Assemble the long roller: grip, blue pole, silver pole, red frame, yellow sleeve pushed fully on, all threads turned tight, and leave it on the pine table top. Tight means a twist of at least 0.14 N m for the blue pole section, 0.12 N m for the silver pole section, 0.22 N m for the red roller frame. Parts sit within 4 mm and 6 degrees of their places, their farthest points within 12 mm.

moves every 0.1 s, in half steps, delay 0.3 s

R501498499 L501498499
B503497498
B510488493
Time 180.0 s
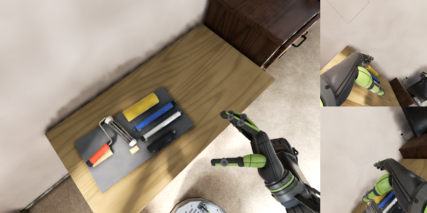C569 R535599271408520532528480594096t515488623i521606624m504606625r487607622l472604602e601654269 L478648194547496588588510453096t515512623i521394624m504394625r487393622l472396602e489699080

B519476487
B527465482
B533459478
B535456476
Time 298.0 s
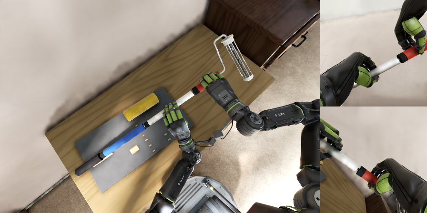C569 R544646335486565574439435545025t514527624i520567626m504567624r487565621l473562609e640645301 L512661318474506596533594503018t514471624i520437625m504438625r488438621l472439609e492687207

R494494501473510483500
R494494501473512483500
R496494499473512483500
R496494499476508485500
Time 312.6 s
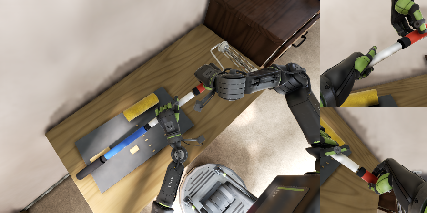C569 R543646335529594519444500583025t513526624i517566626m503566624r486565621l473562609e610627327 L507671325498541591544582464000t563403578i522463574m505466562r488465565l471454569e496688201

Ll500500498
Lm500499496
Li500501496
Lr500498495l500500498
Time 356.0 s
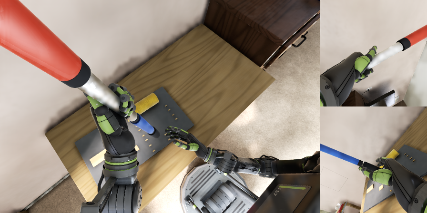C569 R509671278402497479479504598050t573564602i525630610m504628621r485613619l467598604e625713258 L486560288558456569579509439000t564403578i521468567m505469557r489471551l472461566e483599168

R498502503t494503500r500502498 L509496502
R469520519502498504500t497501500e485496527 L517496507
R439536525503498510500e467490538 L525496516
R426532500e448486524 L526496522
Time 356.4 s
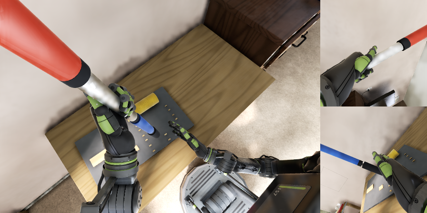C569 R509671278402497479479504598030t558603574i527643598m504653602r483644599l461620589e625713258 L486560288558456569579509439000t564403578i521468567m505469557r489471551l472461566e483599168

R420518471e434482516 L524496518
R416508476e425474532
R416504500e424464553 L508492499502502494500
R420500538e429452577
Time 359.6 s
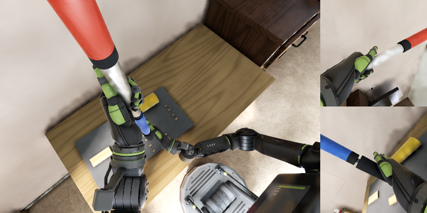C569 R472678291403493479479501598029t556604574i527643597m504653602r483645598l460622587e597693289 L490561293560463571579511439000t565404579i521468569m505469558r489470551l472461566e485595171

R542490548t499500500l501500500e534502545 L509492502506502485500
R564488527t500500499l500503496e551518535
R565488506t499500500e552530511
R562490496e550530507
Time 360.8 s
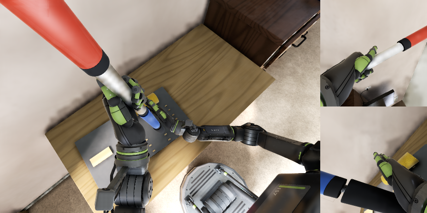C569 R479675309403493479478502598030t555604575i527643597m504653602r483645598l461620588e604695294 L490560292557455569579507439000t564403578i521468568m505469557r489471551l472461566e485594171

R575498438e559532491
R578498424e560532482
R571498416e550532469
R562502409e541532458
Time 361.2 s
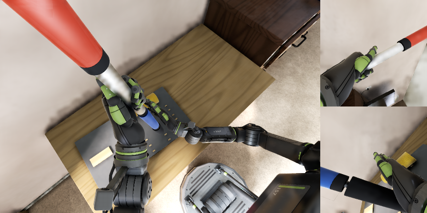C569 R483675305403493479479502598030t555604575i527643597m504653602r483645598l461621588e608697293 L490560292558456569579507439000t564403578i521468568m505469557r489471551l472461566e485594171

R534506413e517528450
R480508429l499502497e471514449
R434508452e435498457
R414508482l499501498e421480482
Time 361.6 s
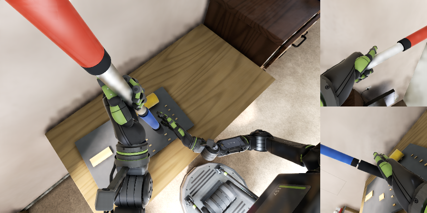C569 R499676287402493479479502598030t555604575i527643597m504653602r483645598l461621588e620704287 L491560292558456569579508439000t564403578i521468568m505469557r489471551l472461566e485594171

R415506512l499501498e422460525 L504494501
R421500546l498500499e433444555
R430496572l497500499e439436562 L510490503506502485500
R432494582l497500499e445444541
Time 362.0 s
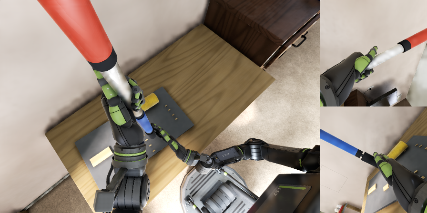C569 R490678277402494479479501598030t555604575i527643597m504653602r483645598l461623586e609705278 L490560292559460570579510439000t564404579i521468569m505469558r489471551l472461566e485595171

R433492582t501500500l498500497e444462501
R431492581t501500500l500500499e439472468
R453494575t499501500l501501499e452478467
R505492561l501501500e499490514
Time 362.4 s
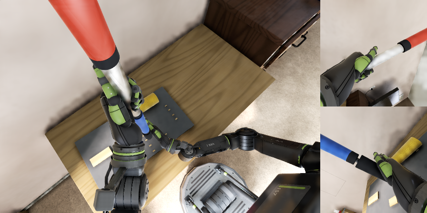C569 R471678291402493479479501598030t556603574i527643597m504653602r483645598l460622587e596693289 L490561293560463571579512440000t565404579i521469569m505470558r489470551l472461566e485594171

R549488545e540506547
R565490526t501500500e553524529
R564490505e551532508
R561490495
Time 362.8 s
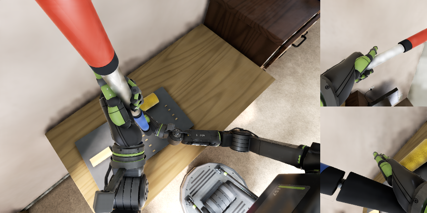C569 R461677305403493478477502597029t556604574i527643597m504653602r483645598l460623585e589688287 L490560292560461570579512440000t565404579i521469569m505470558r489470551l472461566e485594171

R563492484t499500500 L501496496498500496500
R574494460t498501500
R582496439e566534491
R580498425t499500500e561532481
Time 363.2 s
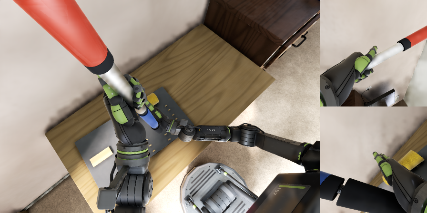C569 R475676309403493479479502598030t558603574i527643597m504653602r483645598l460623585e601694293 L491560293558456569579509439000t564403578i521468568m505469557r489471551l472461566e485594171

R571500416e551534468
R562502409e542534456
R535504412e518528451
R480506429e472514450
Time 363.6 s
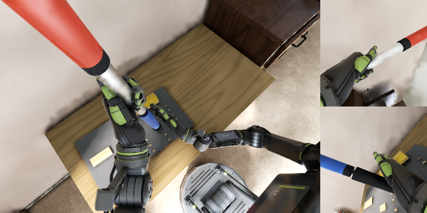C569 R492675297402493479479502598029t556604574i527643597m504653602r483645598l460623585e615701291 L491560292557456569579507439000t564403578i521468568m505469557r489471551l472461566e485594171

R434510454t499501500e436498456
R414510482e423480483
R415506512e424460526
R423500548r499501499l499497504e433446555
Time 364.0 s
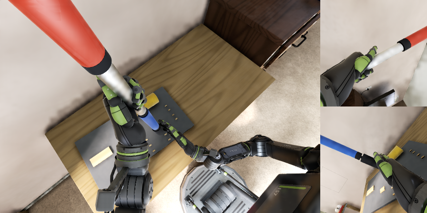C569 R497677280402493479479502598030t556603574i527643597m504653602r483645598l460624584e617706281 L491560292558457569579508439000t564403579i521468568m505469557r489471551l472461566e485594171

R430496572t501500500r499500500l498496504e441436563
R432494579l498496504e445444541
R433492582t499500501r500499501e446462500
R431492581500500500500l500500499e440472466
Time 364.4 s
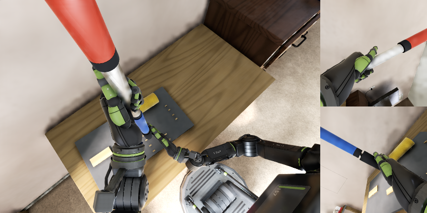C569 R479679282402494480479501598029t556604574i527643597m504653602r482646597l461625583e602699284 L490561292560462571579511440000t564404579i521468569m505470558r489471551l472461565e485595171

R443496565t500500501l501501499e441476455
R472500532t499500500e465486470
Re488496486
Rt497501500
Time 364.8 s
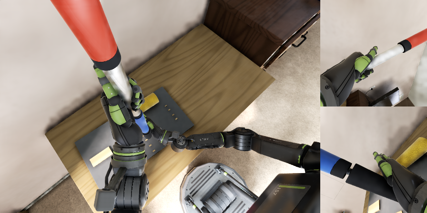C569 R465678298403493479478501598029t557604574i527643597m504653602r482645598l459621587e590690286 L490561293560463571579512440000t565404579i521469569m505470558r488471551l472461565e485595171

R504496501t498501500
Rt498501500
Rt501500500
R516494509
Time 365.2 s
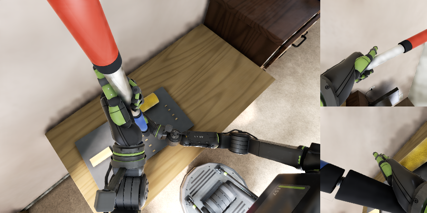C569 R459678304403494478478502598029t556604574i527643597m504653602r482645598l460622585e586688283 L490561292560462570579513440000t565404579i521469569m505470558r488471551l472461566e485595171

R542488531e535506540
R561486535t501500500e552508561
R565488520e556520536
R563490502t501500500e551532505
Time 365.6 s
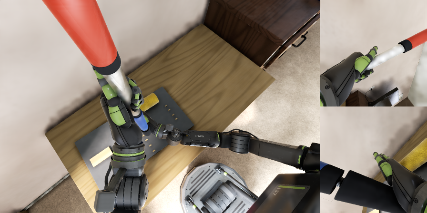C569 R461678306403494478478502598029t555604575i527643597m504653602r482645598l460622585e586688284 L490560292560461570579513440000t565404579i521469569m505470558r488471551l472461566e485595171

R562488496t499500500e550532502
R565490483
R575494458
R582498436e565534488
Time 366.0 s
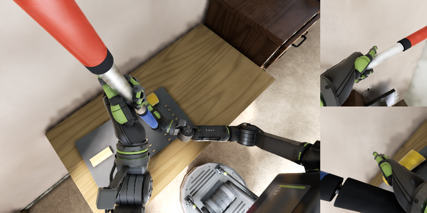C569 R474676309402494479479502598030t556604574i527643597m504653602r482645598l460622585e598692293 L491560293558456569579509439000t564403578i521468568m505469558r489471551l472461566e485594171

R578500424e561534481
R570500415e551534468
R562502409e542534456
R531504414499498502500e514526451
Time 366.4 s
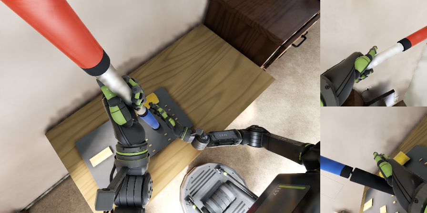C569 R490675299402494479479501598030t556604574i527643597m504653602r482645598l460622585e612699292 L491560292557456569579507439000t564403578i521468568m505469558r489471551l472461566e485594171

R474508431e468512449
R430510456e434496459
R413508483e421478486
R415506515r500501499l499498502e424458529
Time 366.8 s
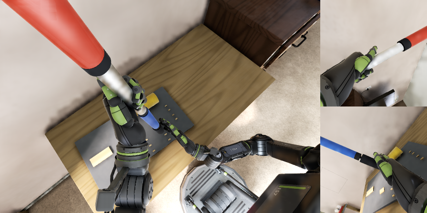C569 R499676281402493479479502598030t556604574i527643597m504653602r482645598l461623585e620706283 L491560292558456569579508439000t564403578i521468568m505469558r489471551l472461566e485594171

R423500550e434444556
R430498575r500501499e441436563
R432494582r500499500l497498503
R433492582r500500499l499498503e444462499
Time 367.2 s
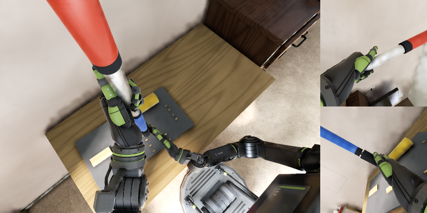C569 R480678280402493480480501598030t556604574i527643597m504653602r482646596l462625582e605702281 L490561292560462571579513440000t565404579i521469569m505470558r488471551l472461566e485595171

R431492581500500500500r500499501l500499502e439472465
R457494572l501499500e456480472
R511490560t499501500e505490521
R552486543l500502498e543506546
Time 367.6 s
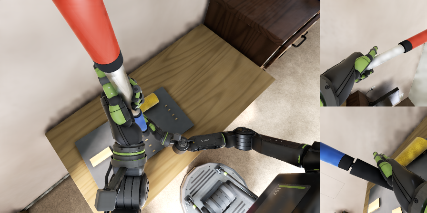C569 R465678299403492479479501598030t557603574i527643597m504653602r482646596l459623586e593691288 L490561293560463571579513440000t565404579i521469569m505470558r488471551l472461566e485595171

R565488520l500502497e553524529
R562492503500500500500e550532509
R560490497t501500500e552526511
R565492483e556522511
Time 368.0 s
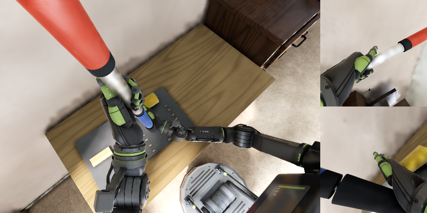C569 R468676310402493479479502598029t556604574i527643597m504653602r482645597l460622587e592689291 L491560292559458569579511439000t564404579i521469568m505470558r489470551l472461566e485594171

R576496457t499500500e565530503
R582496436t497501500e565536488
R578498424e559536477
R571500416t499500500e550534465
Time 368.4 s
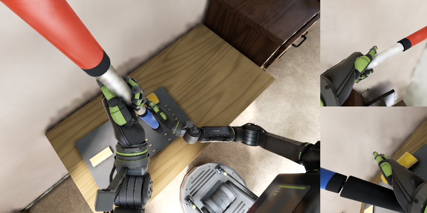C569 R479675308402494479479502598029t557604574i527643597m504653602r482645597l461621588e604695293 L490560292558456569579508439000t564403578i521468568m505469558r489471551l472461566e485594171

R562502409e542534456
R530504415e514526451
R474508431t501500500e467512451
R430510456e434498459
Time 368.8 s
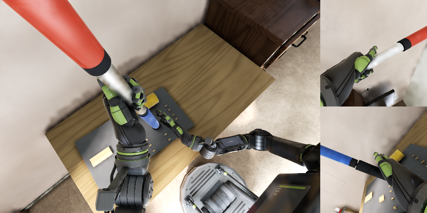C569 R497676289402494479479502598029t554604574i527643597m504653602r482645597l461621588e618703289 L491560292557456569579508439000t564403578i521468568m505469558r489471551l472461566e485594171

R413510483e422480485
R415506515e424458529
R423500550e433442558
R430496575l497499500e441436563
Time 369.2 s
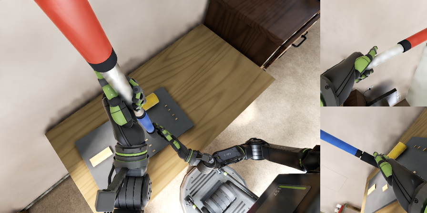C569 R489678277402494480479501598029t556604574i527643597m504653602r482645597l461623585e613706279 L490560292559460570579510439000t564404579i521468569m505469558r489471551l472461565e485594171

R432492582l496499499
R433490582l497500498e445462497
R431490581l499500499e439472465
R457494572l501500500e456480472
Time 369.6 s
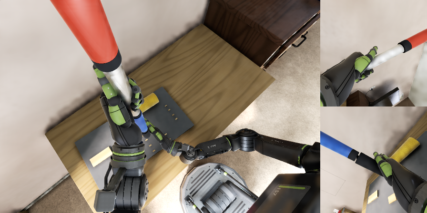C569 R472678289402494480480501598029t556604574i527643597m504653602r482645597l461622586e598695288 L490561293560463571579512440000t564404579i521469569m505470558r488471551l472461566e485595171

R511492560e505492521
R552488543l501500499e544502552
R566490521e553518536 L512494504502502487500
R562490503e550532507
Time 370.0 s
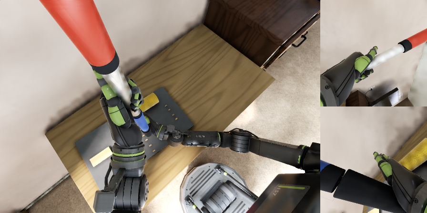C569 R461677305403494478478502597029t556604574i527643597m504653602r482645597l460620589e588689285 L490560292560461570579512440000t565404579i521469569m505470558r488470551l472461566e485595171

R560490497l499504495e548536495 L502496497499500492500
R565490483l499505494e554532497
R576494457e564534494
R582498436e565536486
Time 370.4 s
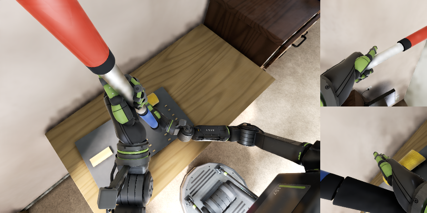C569 R474676309402494479479502598029t556604574i527643597m504653602r482645597l461618591e598692292 L491560293558456569579509439000t564403578i521468568m505469558r489471551l472461566e485594171

R578500424e561536475
R571500416e550534465
R562502409e541534454
R528504414e513526448 L503496500499500502500
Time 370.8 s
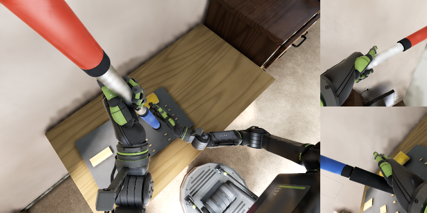C569 R488675301402494479479502598029t556604574i527643597m504653602r482645597l460621588e612700291 L491560292557455569579507439000t564403578i521468568m505469558r489471551l472461566e486593171

R474508431e468512449
R431510455e434494462 L503494500500500503500
R413510483l500501498e421474499
R413506513e422452542
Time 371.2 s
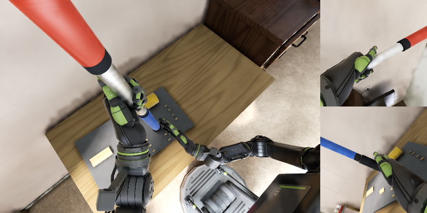C569 R498676281402494479479501598029t556604574i527643597m504653602r482645597l460622587e620707281 L491560292557456569579507439000t564403579i521468568m505469558r489471551l472461566e486594171

R423500550l498500499e432442562
R431496574l497499499e442436562
R432494582l497500498 L509490502
R433490582l498500497
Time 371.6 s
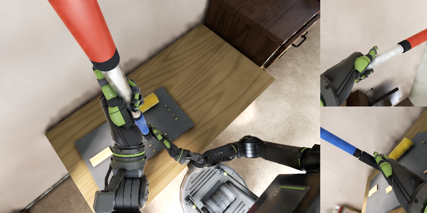C569 R480679280402494480480501598029t556604574i527643597m504653602r482645597l462623585e604702281 L490561292560463571579512440000t565404579i521468570m505469558r489471551l472461565e485595171

R431492581l500500499
R444494563t499500501l501500499
R474500528l501501500
R497498508
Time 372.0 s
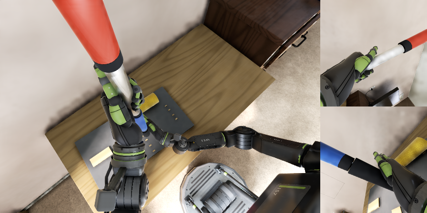C569 R467678296403493479479501598029t556604574i527643597m504653602r482645597l459622586e593690289 L490561293560463571579513440000t565404579i521469569m505470558r488471551l472461565e485595171

hold
Rt501500500
hold
Rt499500500
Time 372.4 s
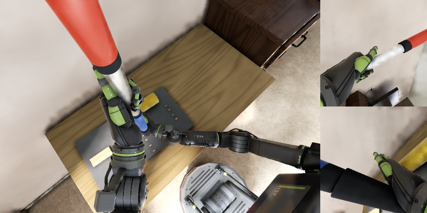C569 R459678304403494478478502597029t556604575i527643597m504653602r482645597l460623585e586687284 L490561292560462570579513440000t565404579i521469569m505470558r488471551l472461565e485595171

R519492511t497501500
R545486533e536510539
R561484535t499501500e552512551
R564488515t501500500e554524527
R563490499e550534502
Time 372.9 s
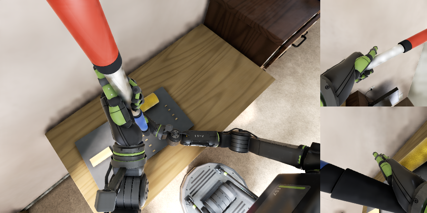C569 R460678305403494478478502597030t556604575i527643597m504653602r482645597l460623585e587688285 L490560292560462570579513440000t565404579i521469569m505470558r488471551l472461565e485595171

R561490495t501500500 L502496497499500492500
R565492478t502500500
R579496454e566532498
R581498433t501500500e564536487
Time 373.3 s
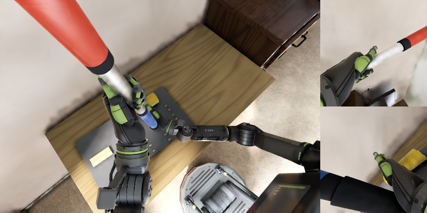C569 R471676309403494479478502598029t555604575i527643597m504653602r482645597l460623585e599692292 L491560293558457569579510439000t564403579i521468568m505469558r489471551l472461566e485594171

R578498421t499500500e558536475 L507494500
R568500414e549534464 L506494499498500503500
R559502407e539532454
R519506417e504524451
